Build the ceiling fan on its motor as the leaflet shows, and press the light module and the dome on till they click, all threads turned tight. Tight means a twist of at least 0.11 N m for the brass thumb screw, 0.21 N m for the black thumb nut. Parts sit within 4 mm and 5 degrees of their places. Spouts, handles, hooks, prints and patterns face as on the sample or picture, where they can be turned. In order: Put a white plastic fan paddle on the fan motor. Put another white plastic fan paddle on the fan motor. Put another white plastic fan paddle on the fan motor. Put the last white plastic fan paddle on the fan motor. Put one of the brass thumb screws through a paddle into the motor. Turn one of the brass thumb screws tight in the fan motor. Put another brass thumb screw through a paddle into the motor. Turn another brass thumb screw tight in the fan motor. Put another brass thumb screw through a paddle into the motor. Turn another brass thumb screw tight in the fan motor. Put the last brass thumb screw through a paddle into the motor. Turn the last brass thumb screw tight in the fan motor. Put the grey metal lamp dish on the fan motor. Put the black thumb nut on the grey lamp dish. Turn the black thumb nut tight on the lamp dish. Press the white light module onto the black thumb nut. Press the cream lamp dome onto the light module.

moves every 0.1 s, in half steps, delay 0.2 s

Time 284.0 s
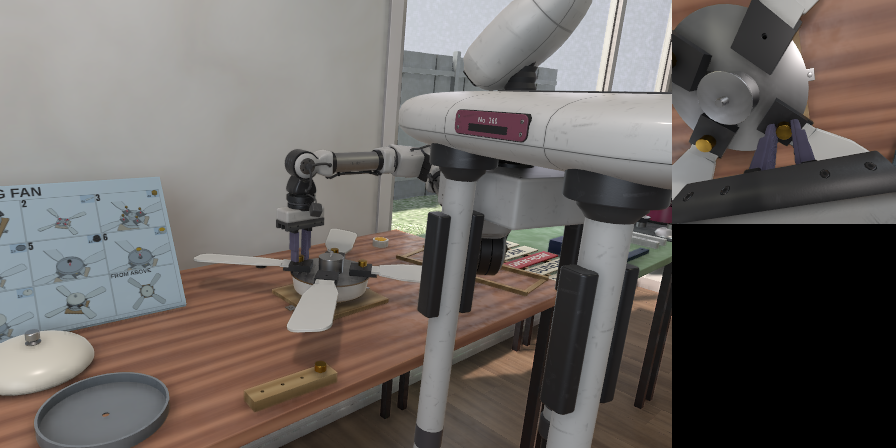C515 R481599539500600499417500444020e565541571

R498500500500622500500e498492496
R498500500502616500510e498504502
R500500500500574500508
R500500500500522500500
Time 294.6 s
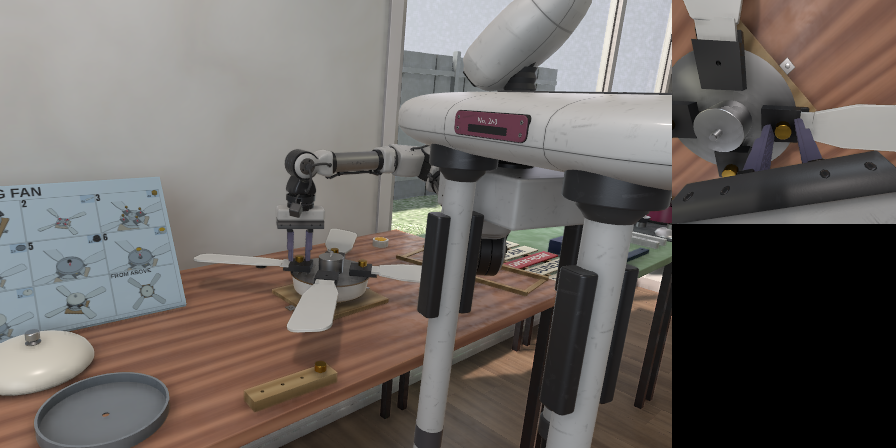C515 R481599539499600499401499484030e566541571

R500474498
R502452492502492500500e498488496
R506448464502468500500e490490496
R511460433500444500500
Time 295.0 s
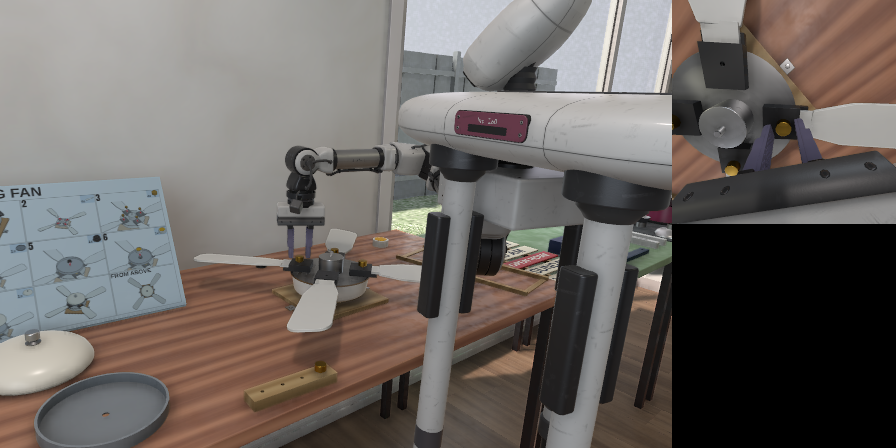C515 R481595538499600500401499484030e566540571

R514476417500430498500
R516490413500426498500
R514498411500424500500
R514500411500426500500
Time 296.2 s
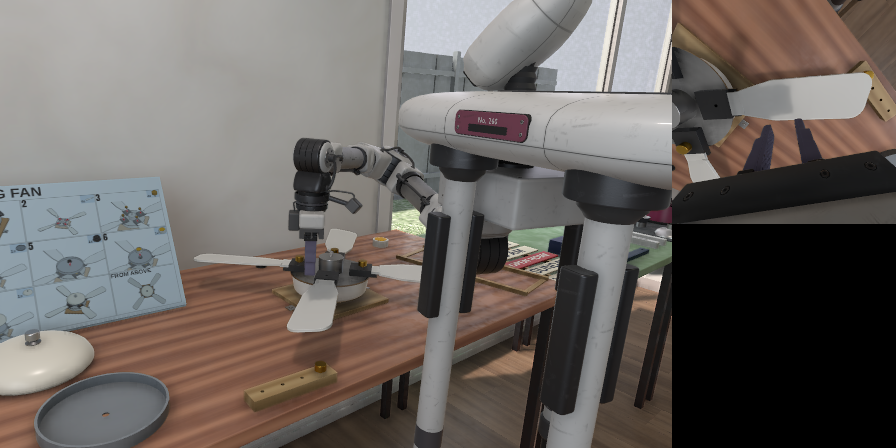C515 R490588486500600500512500401030e536543565

R514500413498426500500
R514500413498426500500e419512442
R514500411500426500500e419510436
R514502411500426500500e423510429
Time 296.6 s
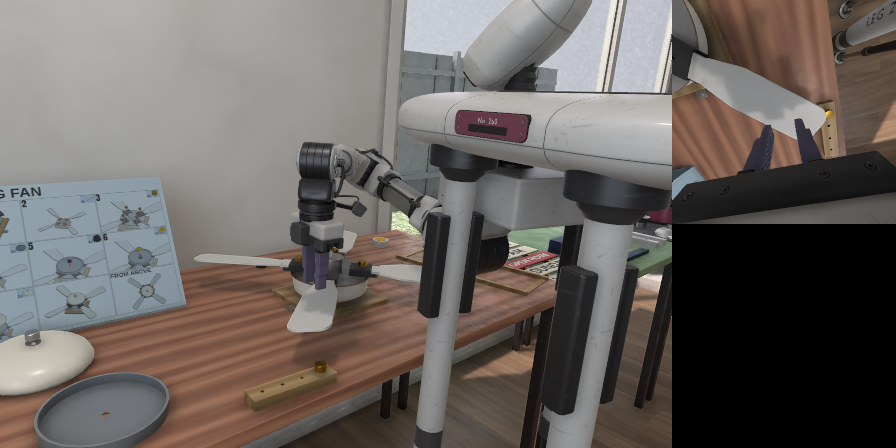C515 R493587468500600500563500422030e519544555

R514514415500428500500e429516427
R513532421498434500500e437526431
R510560446498454500500e456538454
R505582474500478500500
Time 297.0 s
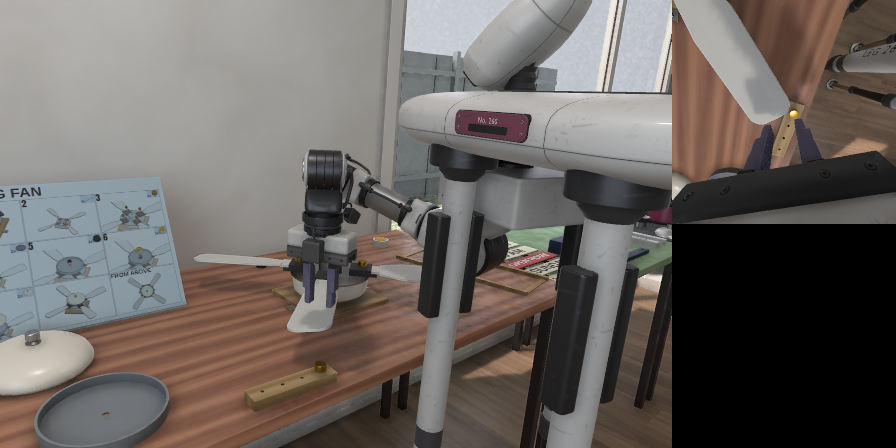C515 R496589449500600501594500466030e502546539

R502578494
R500558498
R500530500498500500500
hold
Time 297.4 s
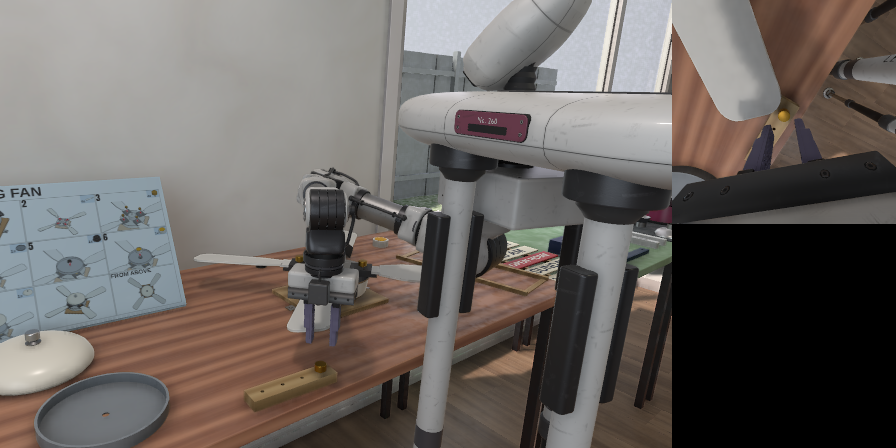C515 R497605444500600501598500481030e496554533

hold
R500500500
R500504500
R500520500
R500538500
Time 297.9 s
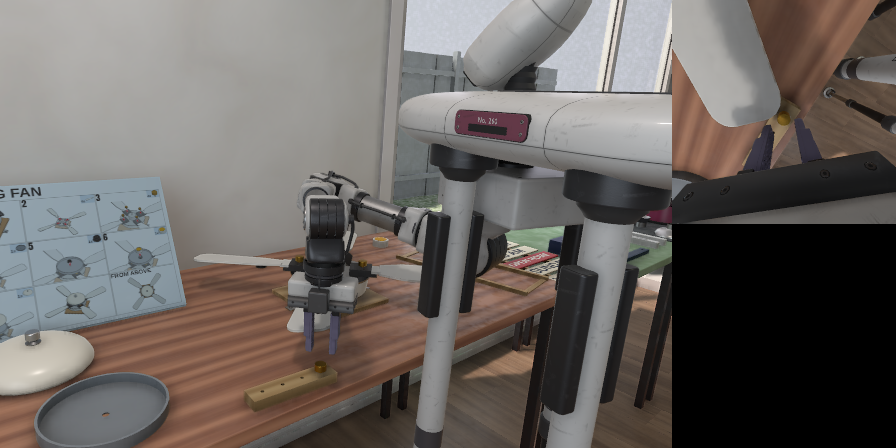C515 R497607444500600500598500481030e496556534

R498542500
R500536500
R500520500
hold
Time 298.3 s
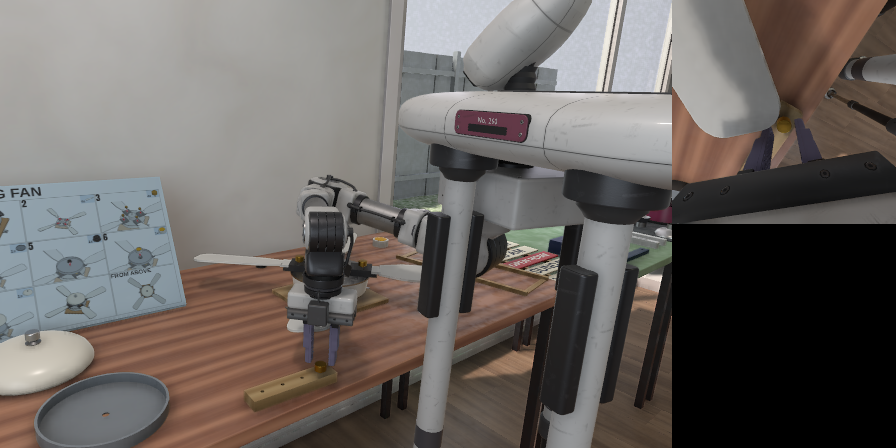C515 R497614444500600500598500481030e495559534

hold
R500500500500500500482
hold
hold
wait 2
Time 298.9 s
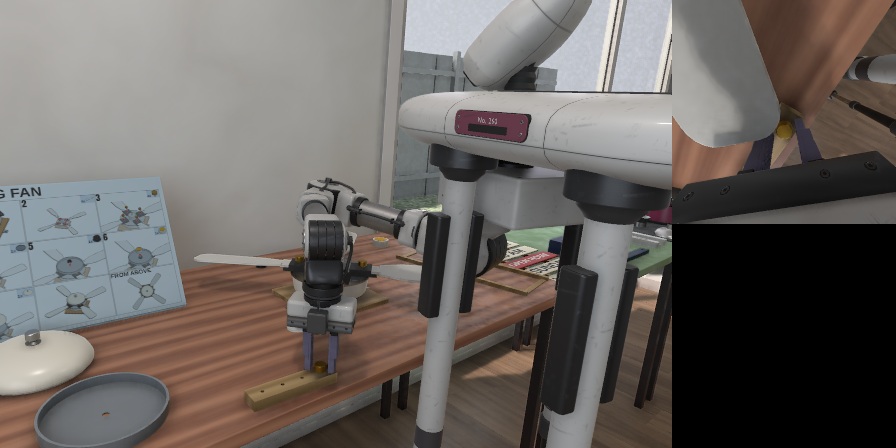C515 R497616444500600500598500481030e495560534

hold
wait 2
R500472500
R500442500
R500416502e506462498
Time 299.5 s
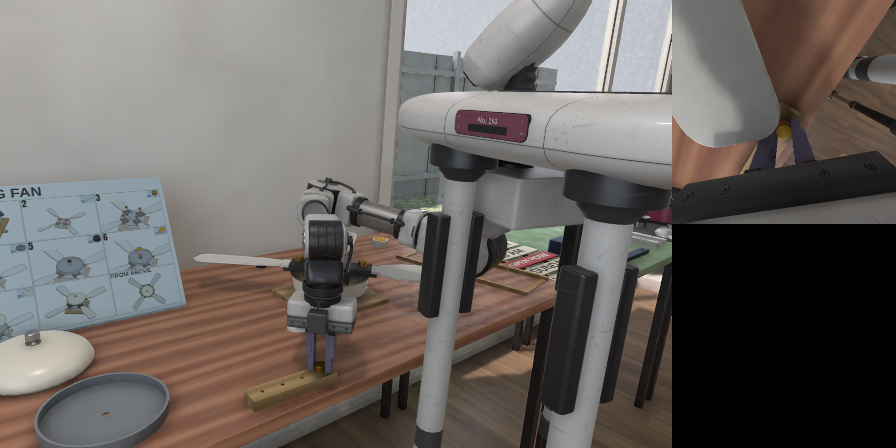C515 R497616444500600500598500481020e495560534

R500402506500496500500e508462498
R495398520500484500500e523446513
R494406538502468500500e535444528
R489432563502448500500e548464548
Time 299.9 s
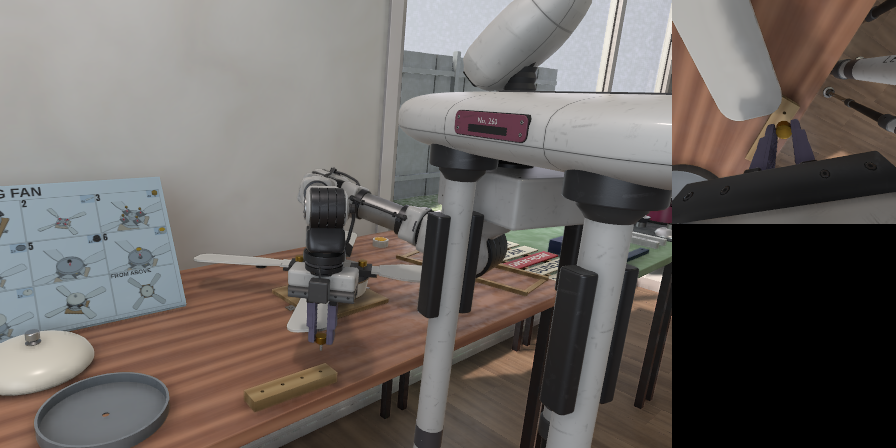C515 R496600444500600500598500482020e497553534

R486464581500434498500e559490565
R482486589500426498500e569496573
R484496591500424500500e575496569
R486500591502424502500e581492564
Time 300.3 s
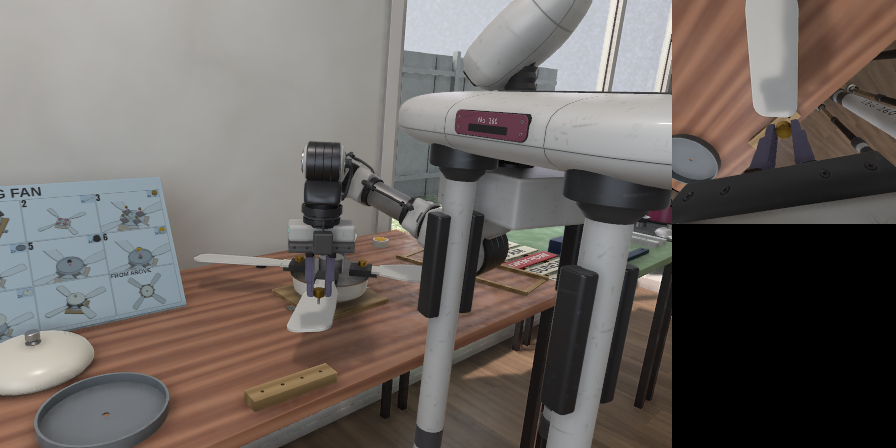C515 R494585457500600500599500517020e506546544

R488500591502424500500e583492558
R492500588502422500500e582494550
R496500588500422500500e584500546
R502500590500424500500e588498540
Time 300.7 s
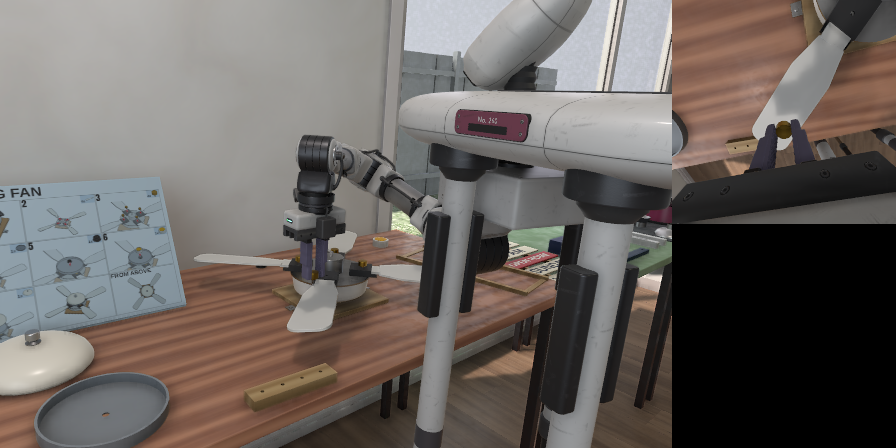C515 R491585476500600500575500566020e523545558

R508500590502424500500e592496536
R518500587502422500500e598494532
R524502587502424500500e599496526
R526512587500426500500e593516524
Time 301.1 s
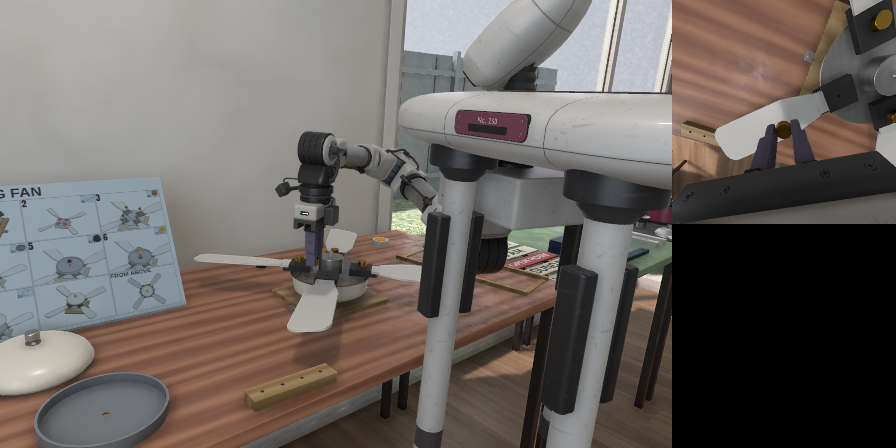C515 R492585495500600500528500596020e542545567

R526524581500430500500e573548523
R518536555502450500500
R509540528502474500500
R502526510502490500500
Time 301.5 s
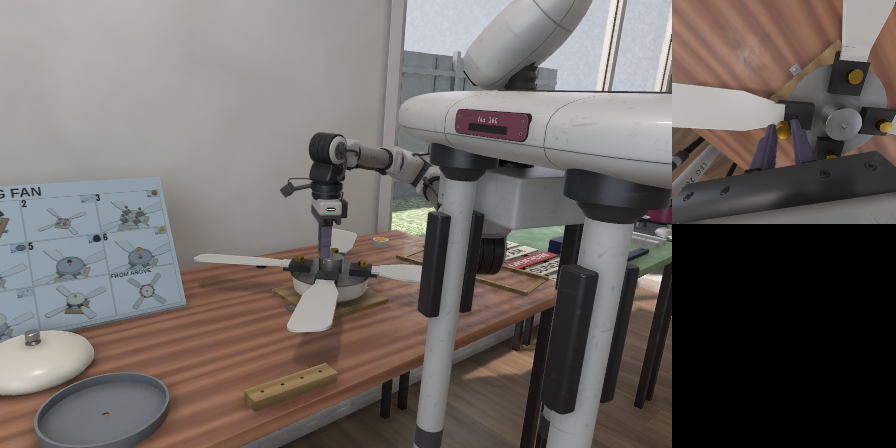C515 R497587513499600499475500597020e562549573

R502510502500496500500
R500500500
hold
hold
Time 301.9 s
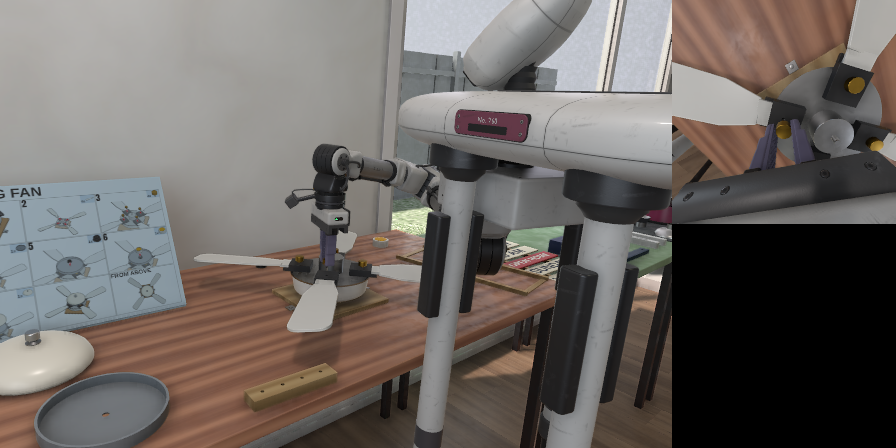C515 R498593517499600500463500593020e564555575

hold
R500502500500492500500
R500506500500478500500
R500510500500476500500
R500512498
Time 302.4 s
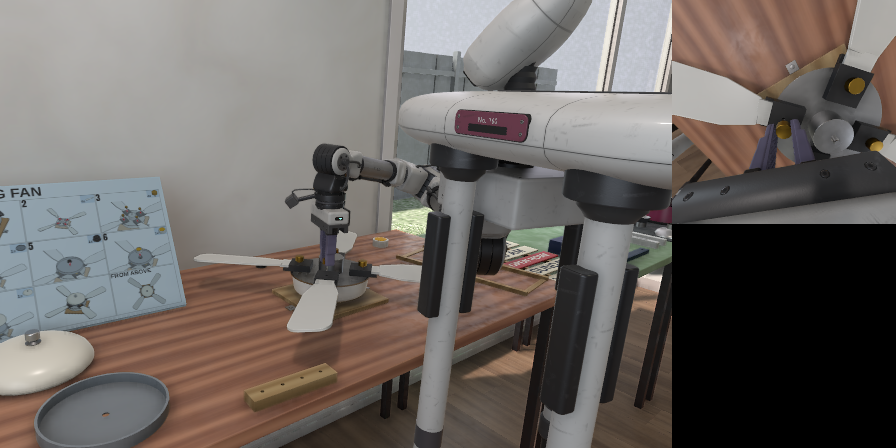C515 R498593517499600500461500592020e564556575

R500512500
R500512500
R500512500
R500512500
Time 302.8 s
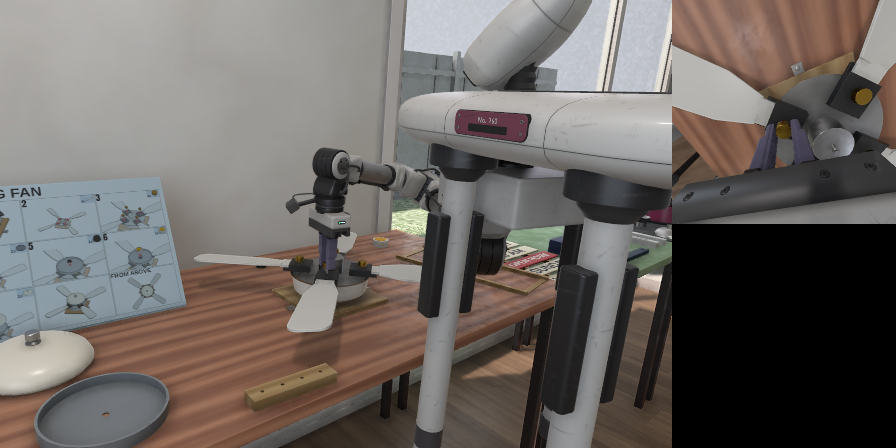C515 R498595517499600500452500588020e564558575

R500512500
R500510500
R500508500
hold
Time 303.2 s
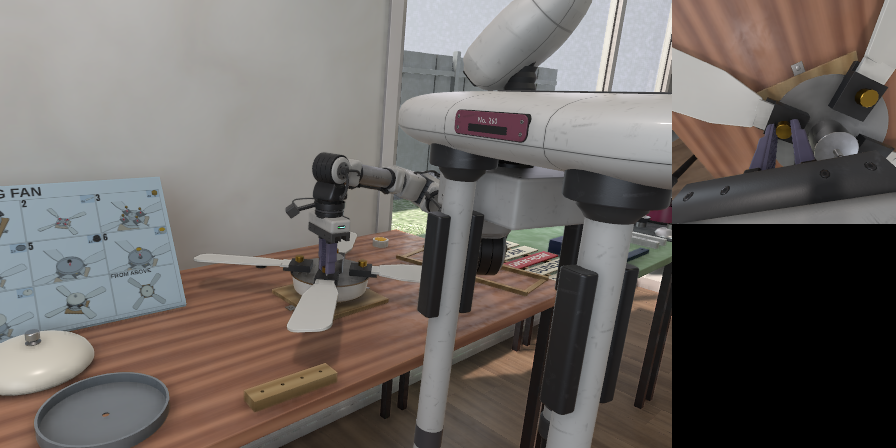C515 R498598517499600500452500588020e564560575

R500500500
hold
hold
hold
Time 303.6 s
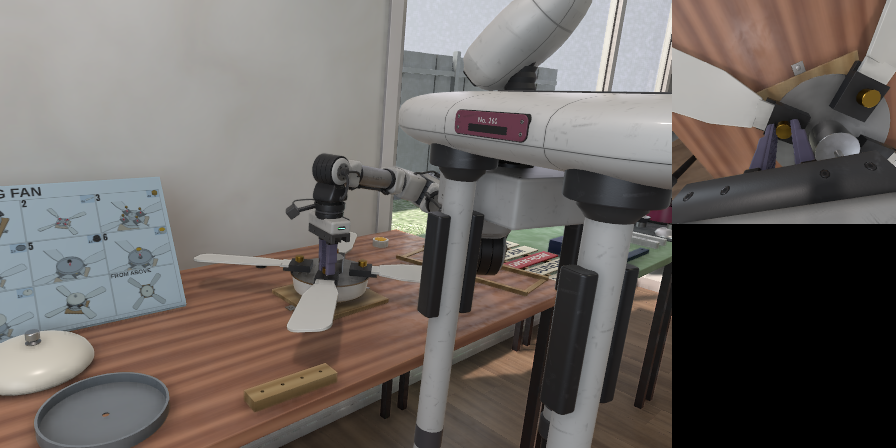C515 R498598517499600500452500588020e564560575

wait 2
R498500500500548500500
R498500500500598500500
R498500500500622500500
R498500500500624500500
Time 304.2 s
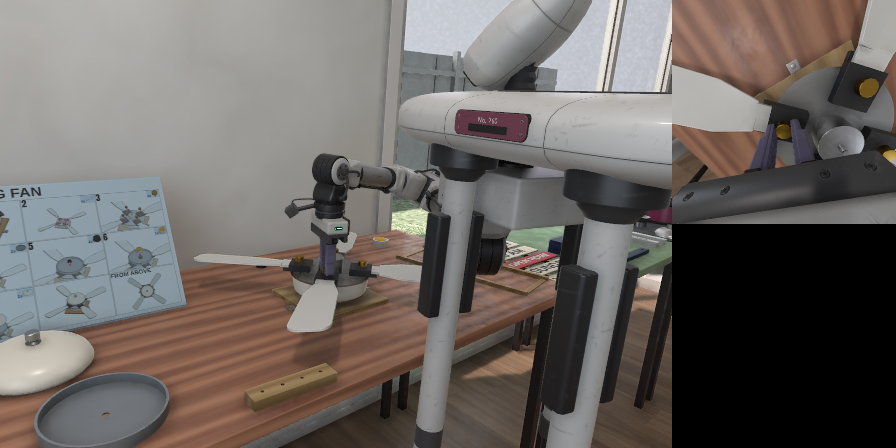C515 R498598517500600500473500596020e564558575

R500500500500622500500
R498500500500622500500
R498500500500622500500
R498500500500622500500e508466490
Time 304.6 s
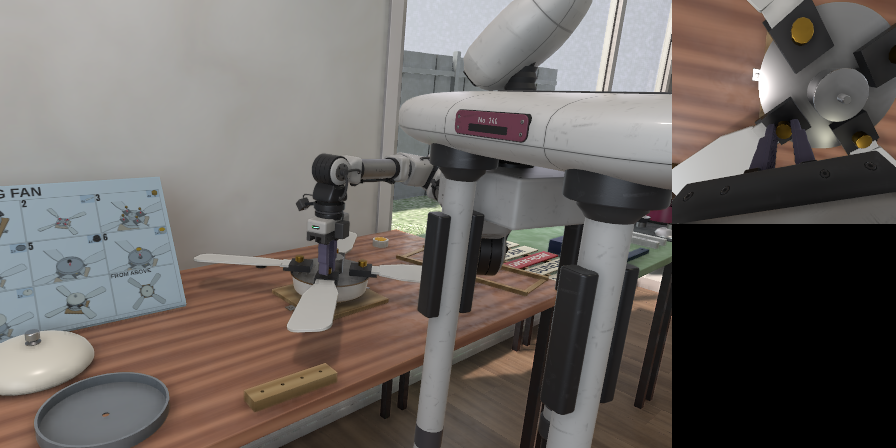C515 R498598517500600500567500574020e569545572

R500500500500624500500e504480492
R500500500500624500500e500496498
R500500500500622500500e498502500
R500500500500622500500e502498500
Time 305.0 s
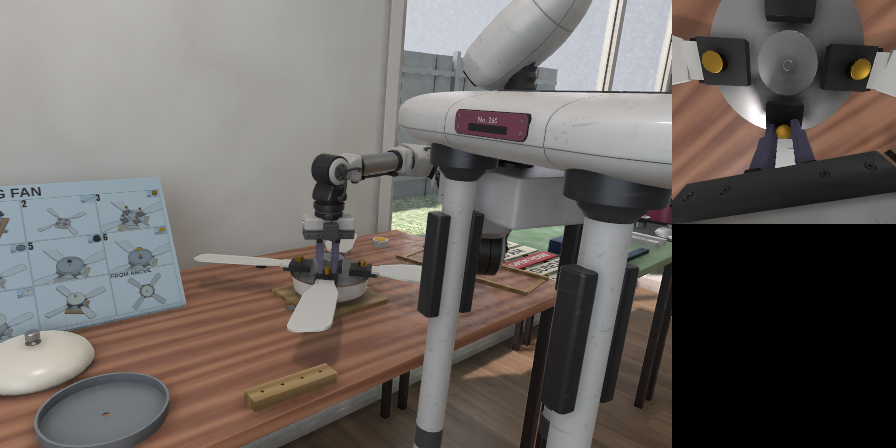C515 R498598517500600500600500504020e570540571

R500500500500622500500e498502500
R500500500500622500500e500496498
R500502500500622500500e500500500
R500502500500622500500e498508502
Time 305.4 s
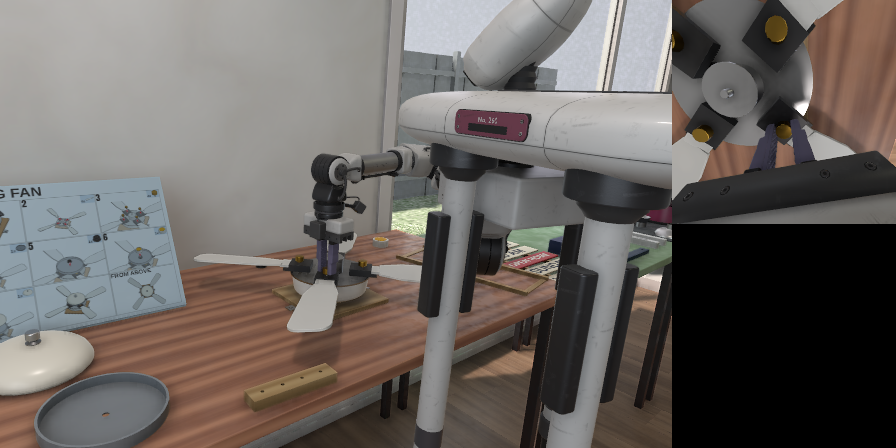C515 R498598517500600500566500425020e570540571

R500502500500622500500e500502500
R500502500500622500500e500506502
R500502500500622500500e500498498
R500502500500622500500e498502500
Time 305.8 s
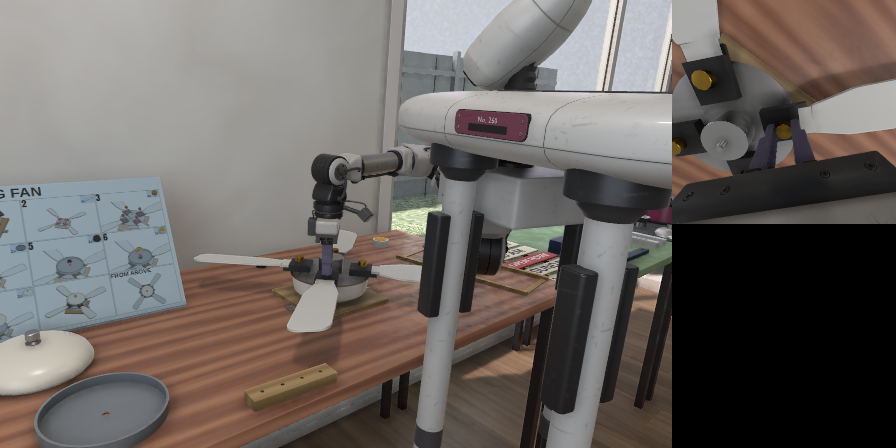C515 R498598517500600500482500402020e570540571

R500502500500624500500e500500500
R500502500500624500500e500498498
R500502500500622500500e500502500
R500502500500614500510e500496498
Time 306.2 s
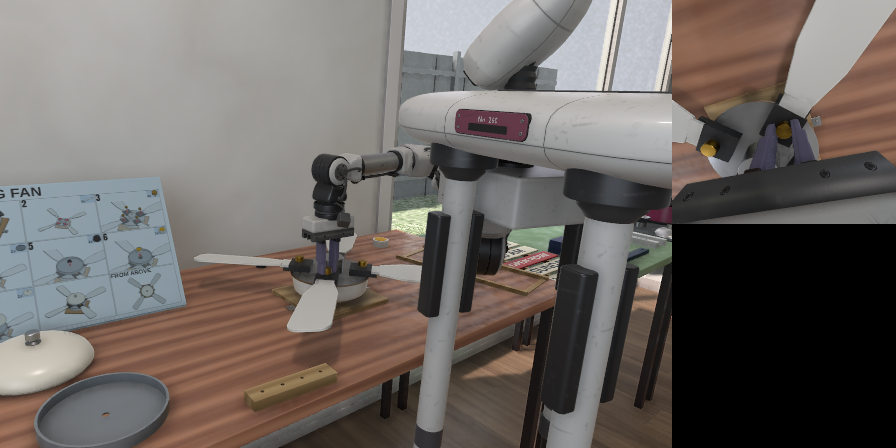C515 R498598517500600500412500453020e570540571

R498502500500574500508
R498502500500522500500
R500502500500456500500
R500500500500406500500e485552517
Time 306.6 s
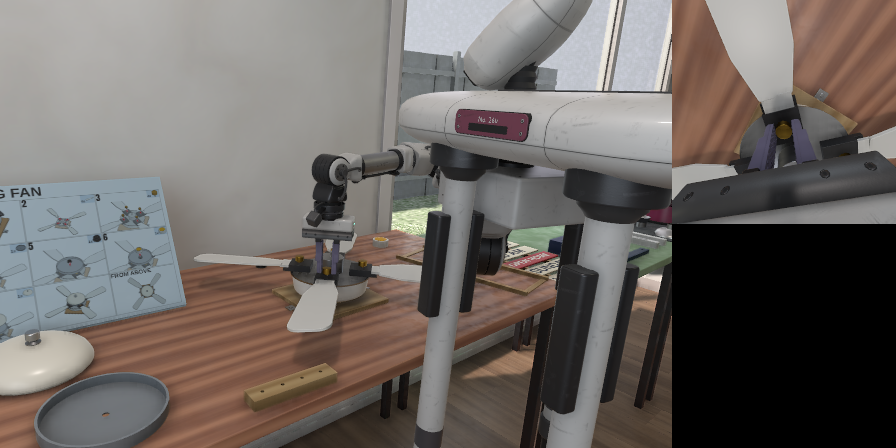C515 R498598517500600500401500516029e571539570

R500498500500382500500
R500500500500378500500
R500500500500378500500
R500500500500378500500e488532507
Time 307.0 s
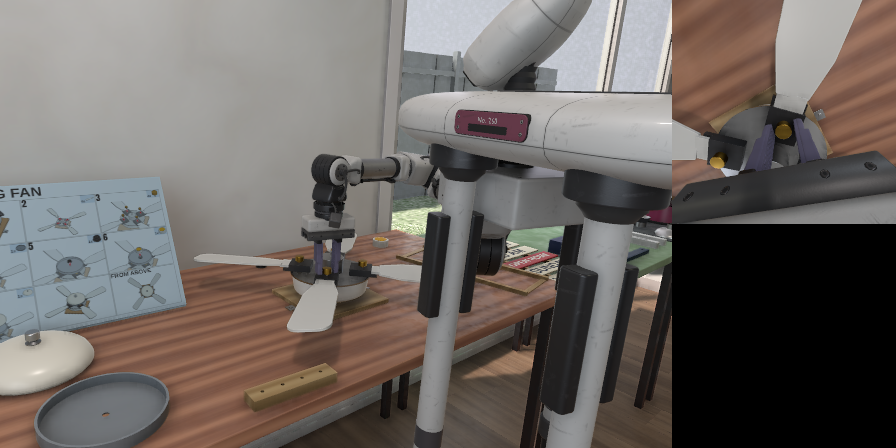C515 R498598517500600499413500452028e568547573

R500500500500378500500e492516502
R500500500500378500500e500492498
R500500500500376500500
R500500500500376500500e500498500
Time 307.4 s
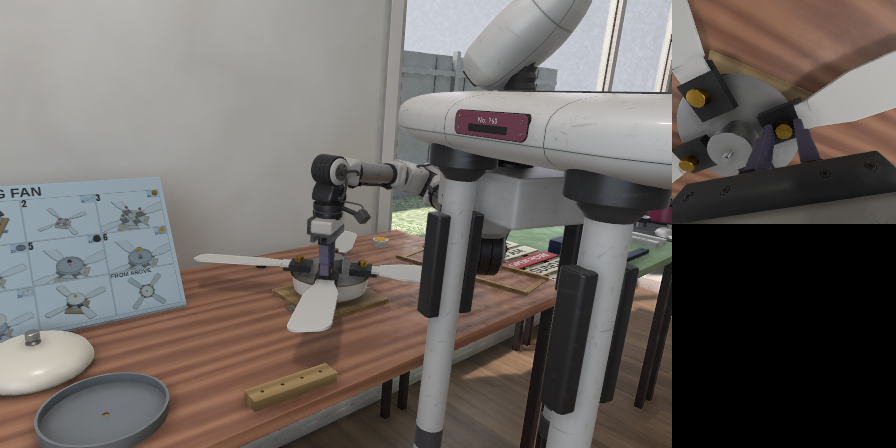C515 R498598517500600500483500401028e566554574

R500500500500378500500e498502500
R500498500500378500500e504492500
R500500500500378500500e500500500
R500500500500378500500e504494500
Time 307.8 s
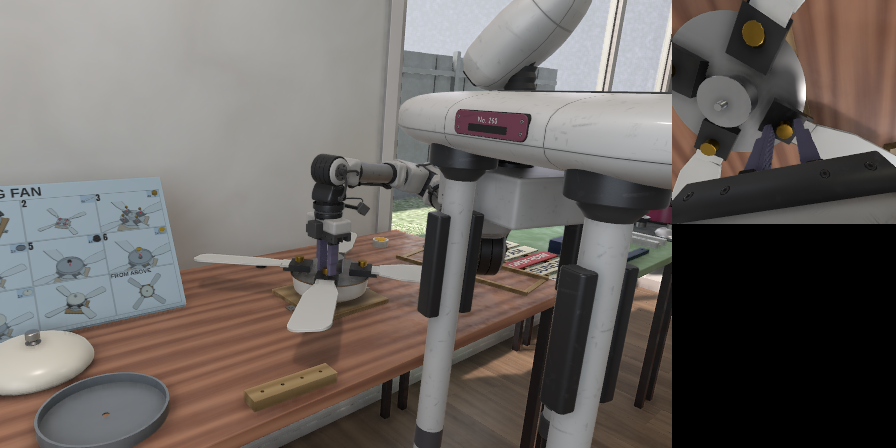C515 R498598517500600500567500426028e566554574

R500500500500378500500e498504500
R500500500500378500500e502498500
R500500500500378500500e500506502
R500500500500378500500e502498500
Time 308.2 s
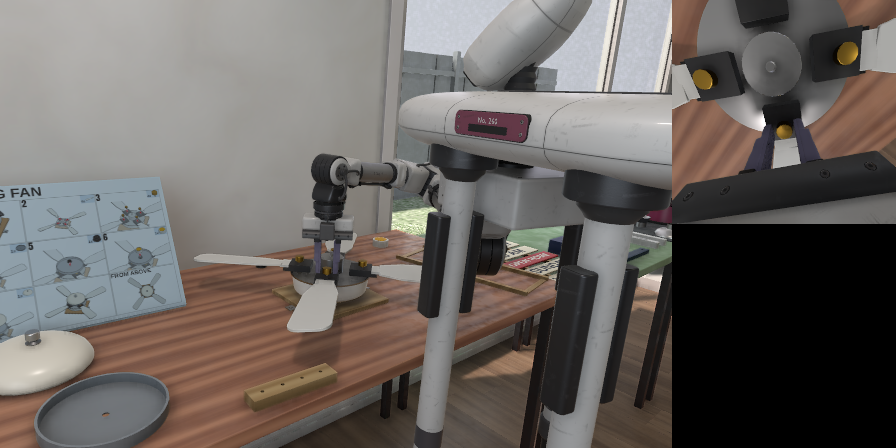C515 R498598517500600500600500506028e566553574

R500500500500376500500e504496500
R500500500500376500500e504496500
R500500500500378500500e500502500
R500500500500386498500e498498500
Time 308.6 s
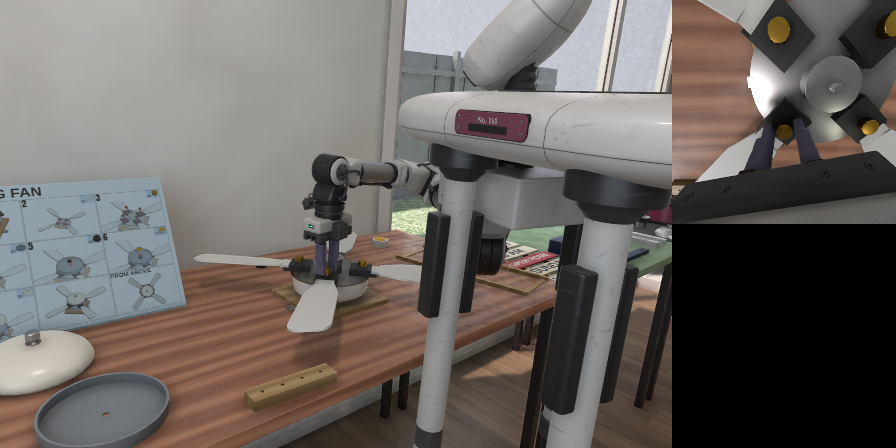C515 R498598517499600500557500582028e566553574

R500500500500428500500
R500500500500472500500
hold
hold
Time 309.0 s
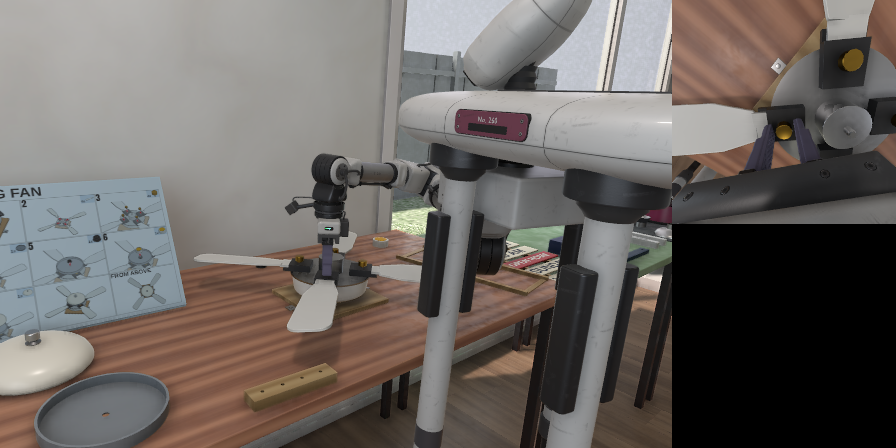C515 R498598517499600500496500600028e566553574

R500500500500502500484
R500500500500512500500
R500500500500552500500
R500500500500596500500
R500500500502618500500
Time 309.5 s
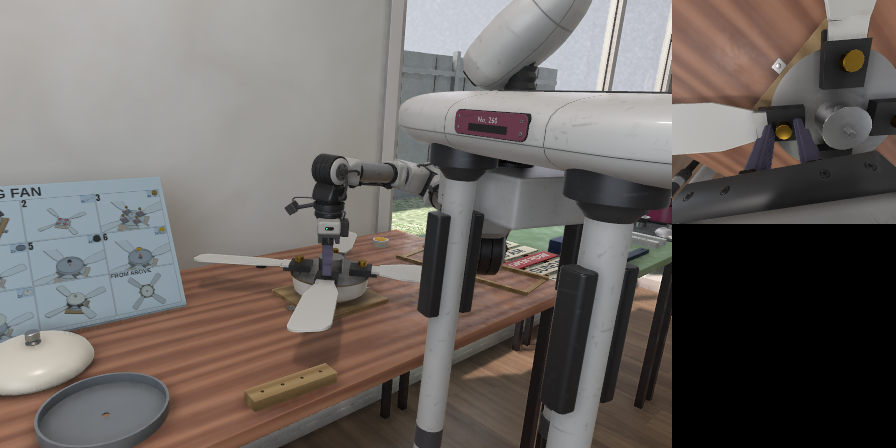C515 R498598517500600500502500600021e567552574

R500500500500622500500e517438481
R500500500500622500500e513454485
R500500500500622500500e506476492
R500500498500622500500e500500500
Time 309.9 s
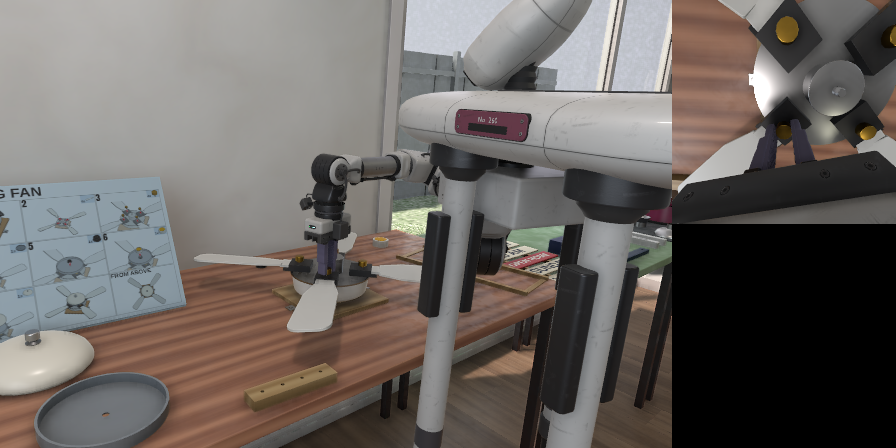C515 R498598517500600500569500572020e569543572

R500500498500622500500e500496498
R500500498500622500500e500502502
R500500498500622500500e500498500
R498500498500622500500e498500500
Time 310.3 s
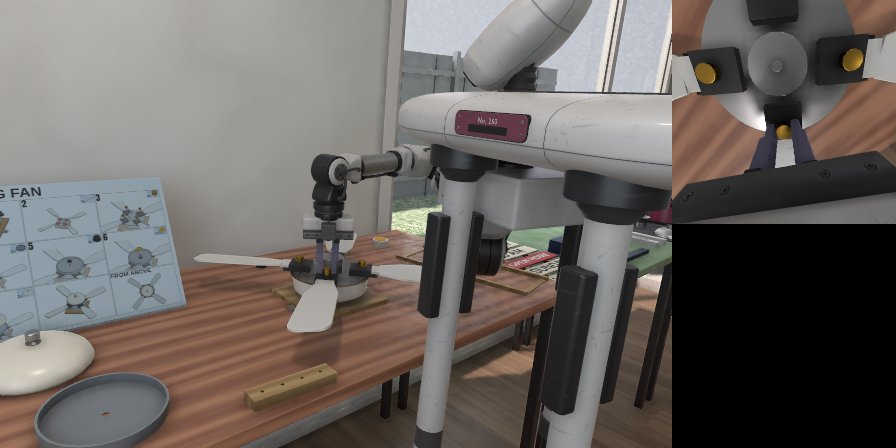C515 R498598517500600500600500491020e570540571

R498500498500624502500e500504502
R498500498500624502500e502498500
R498500500500622502500e500502500
R498500500500622500500e498508502
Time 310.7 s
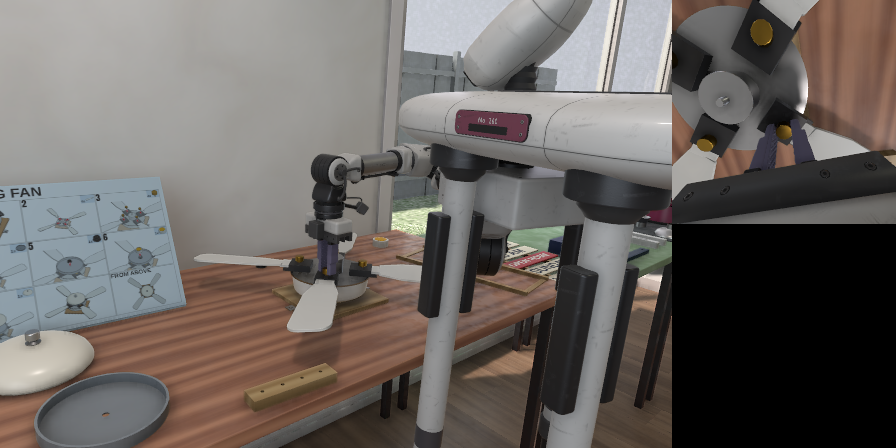C515 R498598517500600500555500417020e570540571

R498500500500622500500e500504502
R498500500500622502500e498506500
R498500500502622502500e500496498
R498500500500622500500e500500500
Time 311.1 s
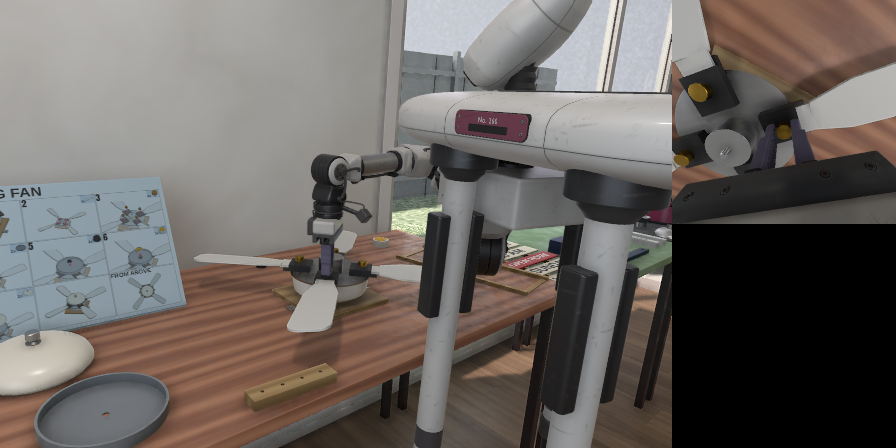C515 R498598517501600499469500405020e570540571

R498500500500622500500e500496498
R498500500500624500500e500498500
R498500500502616500510e504484496
R498500500502574500508
